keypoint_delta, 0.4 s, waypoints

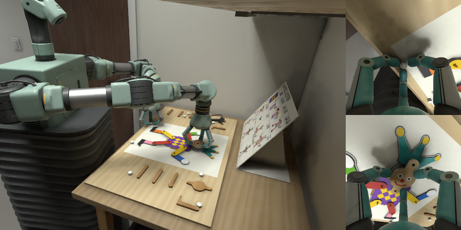R 131 516 783, -2 100 -7, -37 -7 -93, 50, tips 0 -35 136, 28 16 134, -28 16 134. L -93 533 983, 0 100 0, 93 0 -36, 20, tips 0 18 133, 15 -9 132, -15 -9 132. Base. Camera 547, 2 44 90, 100 -4 0

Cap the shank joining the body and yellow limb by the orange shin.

R500508500495499487506501514t500505498i498496498m502496498 L500500500504500499496500502t500500500i500500500m500500500 B500500500
